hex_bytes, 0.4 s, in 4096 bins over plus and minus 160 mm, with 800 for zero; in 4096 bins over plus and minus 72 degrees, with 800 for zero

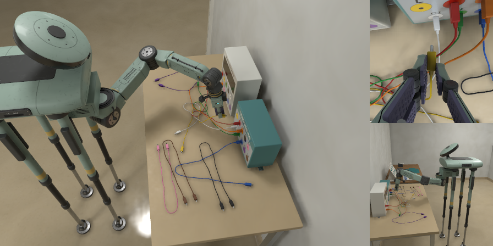R 182 1035 924, 24 97 0, 0 0 -100, 12. Base. Camera 1175, 0 77 64, 100 0 0

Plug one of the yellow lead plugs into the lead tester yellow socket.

9737B6923832805736FFF800800800
